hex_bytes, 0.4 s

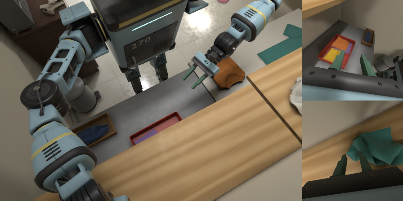R -127 600 -115, 8 95 -30, -96 0 -28, 34. L 123 722 372, -67 50 -55, -64 -1 77, 45. Base. Camera 1045, -5 93 37, 100 6 0

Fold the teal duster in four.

7F28089438247957A1B8780080080080080080097C800800800
